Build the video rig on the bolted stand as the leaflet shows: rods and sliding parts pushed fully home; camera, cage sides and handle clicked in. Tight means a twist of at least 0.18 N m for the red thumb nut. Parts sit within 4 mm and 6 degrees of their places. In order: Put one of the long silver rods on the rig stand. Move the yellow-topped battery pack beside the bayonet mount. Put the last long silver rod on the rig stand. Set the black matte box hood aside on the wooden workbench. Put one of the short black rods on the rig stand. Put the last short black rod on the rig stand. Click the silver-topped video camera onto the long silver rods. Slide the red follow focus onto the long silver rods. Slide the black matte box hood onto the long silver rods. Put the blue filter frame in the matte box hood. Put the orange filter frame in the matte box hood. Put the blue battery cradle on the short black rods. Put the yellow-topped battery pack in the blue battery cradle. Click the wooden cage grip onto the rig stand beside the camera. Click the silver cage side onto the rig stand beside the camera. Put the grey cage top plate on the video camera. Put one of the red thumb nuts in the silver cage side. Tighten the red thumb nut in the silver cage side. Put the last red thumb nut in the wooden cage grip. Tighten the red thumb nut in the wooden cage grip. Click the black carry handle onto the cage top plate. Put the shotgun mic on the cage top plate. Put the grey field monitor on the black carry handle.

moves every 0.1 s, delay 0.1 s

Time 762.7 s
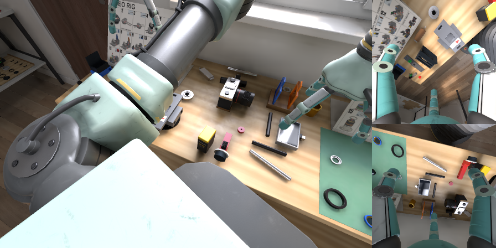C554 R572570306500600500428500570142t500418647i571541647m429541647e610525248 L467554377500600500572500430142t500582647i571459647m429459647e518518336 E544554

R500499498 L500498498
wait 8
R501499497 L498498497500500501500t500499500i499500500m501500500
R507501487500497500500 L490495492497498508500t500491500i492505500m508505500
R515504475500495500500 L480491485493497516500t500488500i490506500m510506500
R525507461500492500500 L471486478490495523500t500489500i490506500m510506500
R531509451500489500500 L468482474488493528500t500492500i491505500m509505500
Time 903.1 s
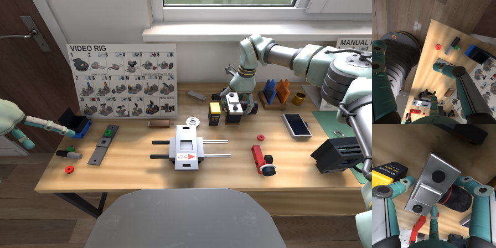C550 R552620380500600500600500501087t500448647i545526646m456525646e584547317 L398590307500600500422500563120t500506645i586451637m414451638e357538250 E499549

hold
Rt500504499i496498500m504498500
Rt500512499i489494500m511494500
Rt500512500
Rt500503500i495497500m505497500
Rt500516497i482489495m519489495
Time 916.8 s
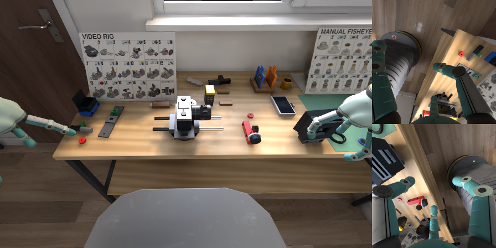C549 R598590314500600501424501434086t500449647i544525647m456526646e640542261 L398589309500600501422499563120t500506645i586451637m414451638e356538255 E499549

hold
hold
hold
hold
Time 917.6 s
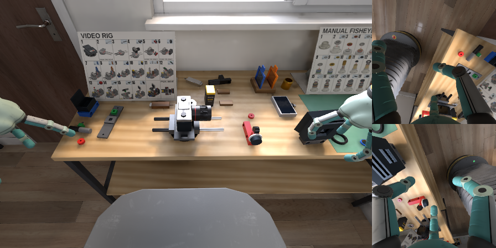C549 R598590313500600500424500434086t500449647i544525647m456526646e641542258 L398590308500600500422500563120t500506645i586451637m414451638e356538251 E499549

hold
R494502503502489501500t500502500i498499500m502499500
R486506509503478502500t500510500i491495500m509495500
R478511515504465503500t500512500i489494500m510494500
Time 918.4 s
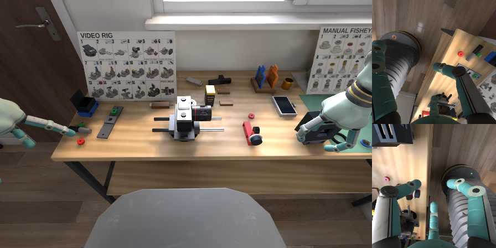C550 R589595319495600506466504406058t500464647i532518647m468519646e639543263 L398590308500600500422500563120t500506645i586451637m414451638e356538251 E499549

R470514520510451502500t500504500i497498500m503498500
R470515521511451501500i497498501m503498501e490501521
R470515520512451500500t500508498i490494497m510494497e490503521
R471515520513452499500t500522491i473485486m527484486e490503520
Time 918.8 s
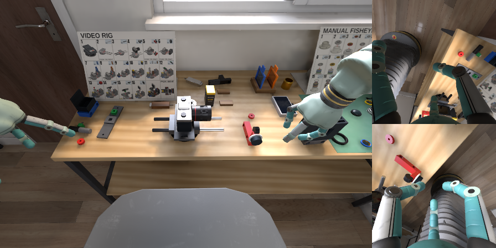C550 R578600327488599511524514404043t500470646i526515646m474515646e636544270 L398590307500600500422500563120t500506645i586451637m414451638e356538251 E499549

R471514519513453498500t500498501i502501501m499501501
R474513517513458498500
R479510514511466498500
R487506508507479499500
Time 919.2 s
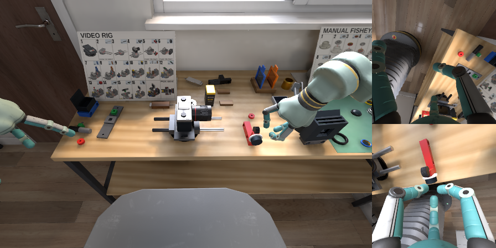C550 R568606334481597518572526436029t500475645i518510645m482511644e632545277 L398590307500600500422500563120t500506645i586451637m414451638e356538251 E499549

Rt500499500
R499499500501497500500i501501500
hold
hold
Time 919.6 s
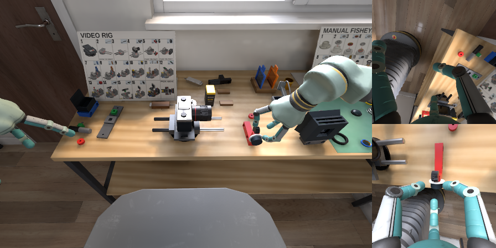C550 R564607336479596520583528452043t500470647i526514647m475515647e631546280 L398590307500600500422500563120t500506645i586451637m414451638e356538251 E499549

hold
R500510500
R499521501501501500500
R498529502
R498529502
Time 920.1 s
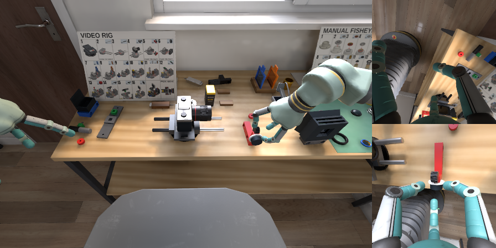C550 R564611337479596520583528452043t500470647i526515647m475515647e631548280 L398590307500600500422500563120t500506645i586451637m414451638e356538251 E499549

R498526502
R497522501
R498514501
hold
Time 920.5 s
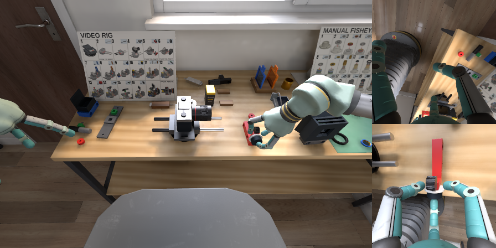C550 R563620338479596520583528452043t500470647i526515647m475515647e630552281 L398590307500600500422500563120t500506645i586451637m414451638e356538251 E499549

hold
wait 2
Rt500508500i492496500m507496500
Rt500504499i494497498m505497498
Rt500517494i479488490m521488490
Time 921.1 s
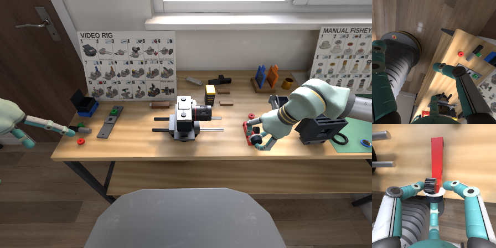C550 R563622338479596520583528452040t500472647i525514647m476514647e629553282 L398590307500600500422500563120t500506645i586451637m414451638e356538251 E499549

Rt500505500i496497500m500499500
Rt500499501i501501501m500500501
Rt500513494i482491491m520489490
Rt500528483i466481474m536479473
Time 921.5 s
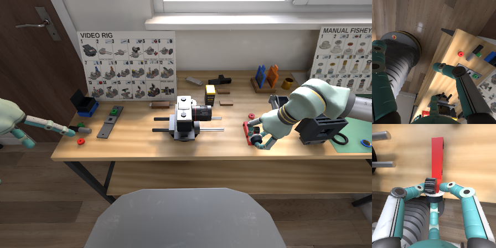C550 R563622338479596520583529452030t500477647i519510646m478512646e629553282 L398590307500600500422500563120t500506645i586451637m414451638e356538251 E499549

Rt500531480i463480469m538478468
Rt500529482i464481470m537478469
Rm536478470
Rt500525485i465482473m534479473
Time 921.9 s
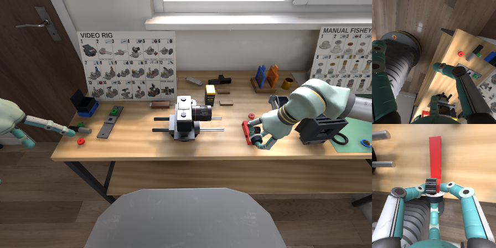C550 R563622338479596520583528452025t500480644i518509645m481512645e629553282 L398590307500600500422500563120t500506645i586451637m414451638e356538251 E499549

Rt500522488i469484477m531481478
hold
Ri468484477
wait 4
R499488499
R499477499
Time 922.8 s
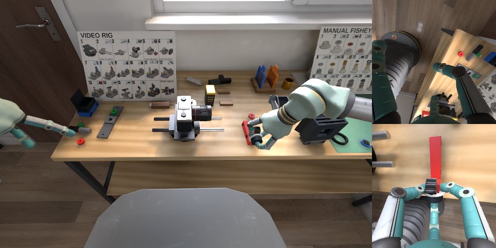C550 R563622338479596520583528452026t500480644i518509645m481512645e629553282 L398590307500600500422500563120t500506645i586451637m414451638e356538251 E499549

R500467499
R501467499i468485476
R500476499t500526485i464483471m535478472
Rt500529482i461481466m538477467
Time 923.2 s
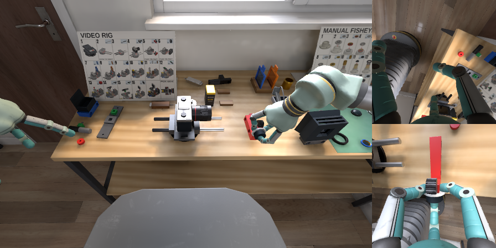C550 R563612338479596520583528452026t500480644i518510645m481512645e630550281 L398590307500600500422500563120t500506645i586451637m414451638e356538251 E499549

R500495499t500532479i459479461m541475462
hold
hold
R492501501500500499500
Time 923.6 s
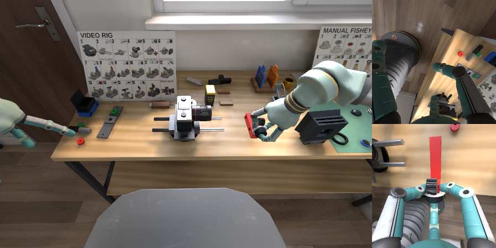C550 R563611338479596520583528452025t500480644i518510645m481512645e630548281 L398590307500600500422500563120t500506645i586451637m414451638e356538251 E499549

R483504504500500498500
R470509509500500497500
R463511511500500496500
R461511511500500496500e467501538
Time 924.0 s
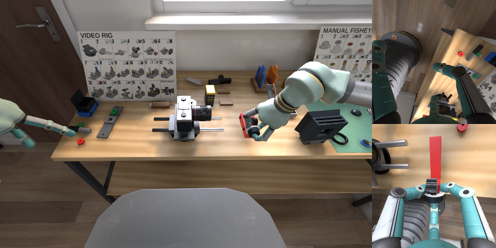C550 R554614340482596520584526452025t500480644i518510645m481512645e623549290 L398590307500600500422500563120t500506645i586451637m414451638e356538251 E499549

R463509509500500497500
R469504505500500498500
R476501502t500531480i458480461
R486499499
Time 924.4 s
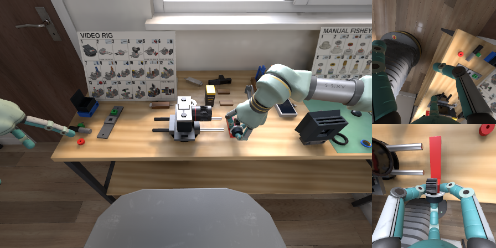C550 R544617343485597519584523451025t500480644i518510645m481512645e616550298 L398590307500600500422500563120t500506645i586451637m414451638e357538251 E499549

hold
hold
hold
hold
R497498498501500499500
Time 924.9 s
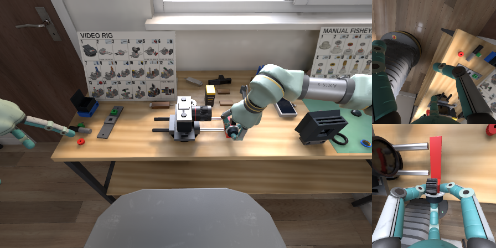C550 R541617343485597519584522451025t500481644i517510645m481512645e613550301 L398590307500600500422500563120t500506645i586451637m414451638e356538251 E499549

R493498498501500498500
R492499498
R493499499
R494499499
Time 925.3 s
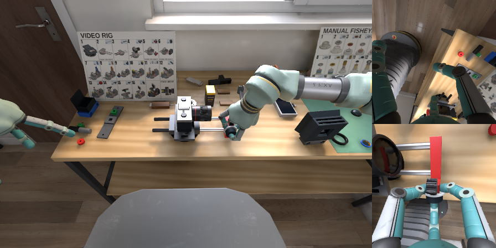C550 R539617343487597520585521452025t500481644i517510645m481511645e611550302 L398590307500600500422500563120t500506645i586451637m414451638e356538251 E499549

R494498499
hold
hold
hold
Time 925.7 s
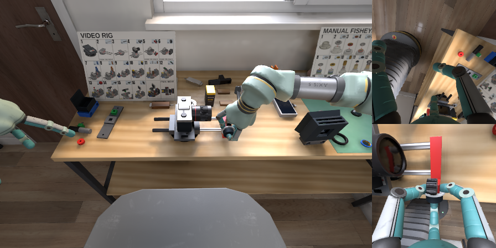C550 R537617343487597520585521452025t500481644i517510645m481512645e609550304 L398590307500600500422500563120t500506645i586451637m414451638e356538251 E499549

Rt500530481i458480460m542476462
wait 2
R491498499
R482498499
R474498499
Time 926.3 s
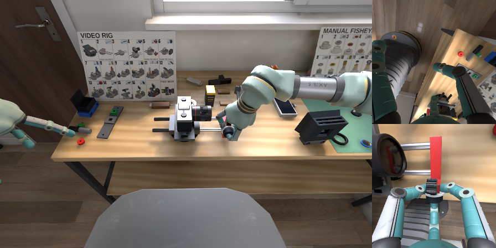C550 R537617343487597520585521452025t500481644i517510645m481512645e609550304 L398590307500600500422500563120t500506645i586451637m414451638e356538251 E499549

R472498498
R472498498
R472498498
R472498499
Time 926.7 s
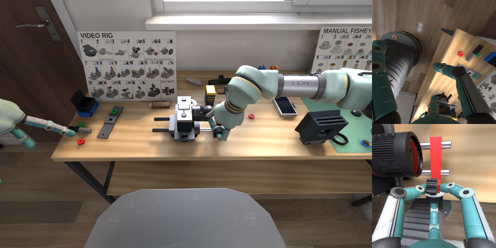C550 R527617342487597520585521452025t500481644i517510645m481512645e601550309 L398590307500600500422500563120t500506645i586451637m414451638e357538251 E499549

R473498499
R478498499
R483498499
R488498499
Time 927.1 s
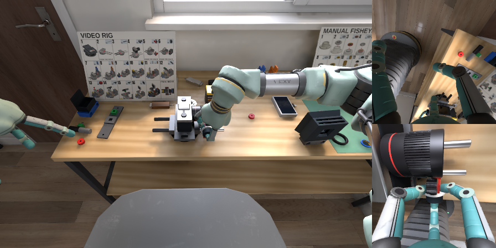C550 R518617342487597520585521452025t500481644i517510645m481512645e593551314 L398590307500600500422500563120t500506645i586451637m414451638e357538251 E499549

R489498499t500529482i458480459
hold
hold
Rt500530478i461476462m541475462
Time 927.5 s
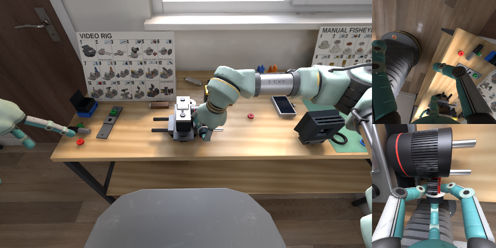C550 R515617342486597520584522450025t500482644i517511645m481513645e590551315 L398590307499600500422499563120t500506645i586451637m414451638e355538251 E499549

hold
hold
hold
R496498499t500517491i476486485m524485485
R499499499t500499500i499500500m501500500
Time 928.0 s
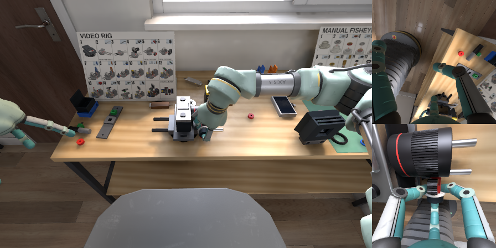C550 R515617342485597520583523450025t500482644i517511645m481513645e590551314 L398590307499600500422499563120t500506645i586451637m414451638e356538251 E499549

R500499499t500498500i501501500m499500500
Rt500497500i502501500m499500500
R499499499500499498500t500496500i502501500m498501500 L500499499
Rt500492500i505502500m496501500
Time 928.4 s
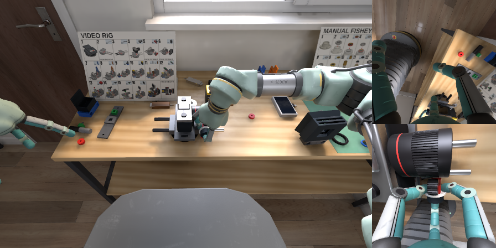C550 R516617342486597520584522451029t500481645i520513646m479515646e592551314 L398590307500600500422500563120t500506645i586451637m414451638e356538251 E499549

Rt500489501i506503500m494501500
Rt500487502i506503501m496500501
Rt500487503i503501501
Rt500488502
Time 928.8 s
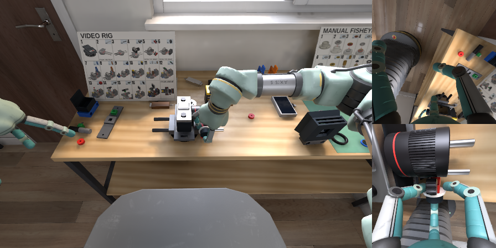C550 R516617342486597520584522450041t500475645i525515646m474516646e592551314 L398590307500600500422500563120t500506645i586451637m414451638e356538251 E499549

Rt500491501
Rt500492501
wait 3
Rt500495500
Rt500496500
hold
Rt500496500
hold
R497497499t500497500
R498492498
R499485497
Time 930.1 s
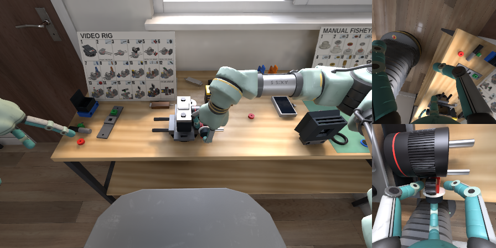C550 R516617342486597520584522450046t500469647i527515647m473516647e592551314 L398590307500600500422500563120t500506645i586451637m414451638e356538251 E499549

R502476494
R505470492t500499500
R508470492t500502500
R508474493t500503500
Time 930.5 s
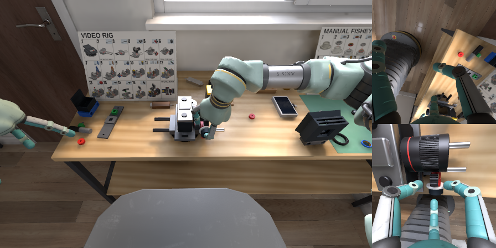C550 R517609341487597520585521451048t500466647i527515647m473516647e593547314 L398590307500600500422500563120t500506645i586451637m414451638e357538251 E499549

R506483496t500503500
Rt500502500
hold
hold
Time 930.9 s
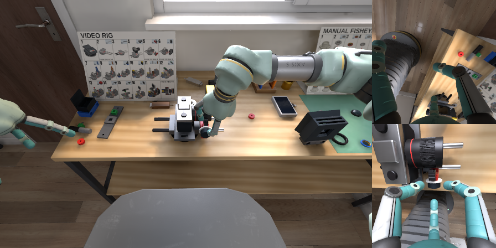C550 R519604340487597520585521451046t500469647i527515647m473516647e595542313 L398590307500600500422500563120t500506645i586451637m414451638e357538251 E499549

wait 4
R502499499
hold
hold
hold
R506497500499506501500t500496500i503502500m497502500
R511494501497512501500t500488500i511506500m489506500
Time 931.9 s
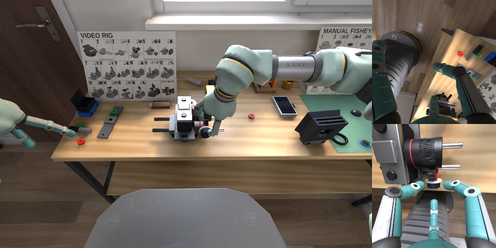C550 R519604340487597520585521451045t500469647i527515647m473516647e595542313 L398590307500600500422500563120t500506645i586451637m414451638e357538251 E499549

R516491503495519502500t500480500i518510500m483510500
R519490504494522502500t500475500i522513500m478512500
R521493505494524502500t500474500i524514500m476513500
R521496505495525502500t500480499i518511499m481510499
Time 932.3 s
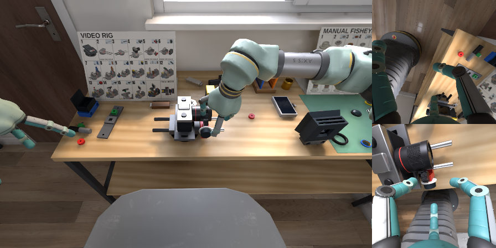C550 R523602341489598517573520435082t500450647i542524647m458525647e598542311 L398590307500600500422500563120t500506645i586451637m414451638e357538251 E499549

R520500505495523502500
R518502504496521501500
R518503504496520501500t500499500
R519504504496521501500
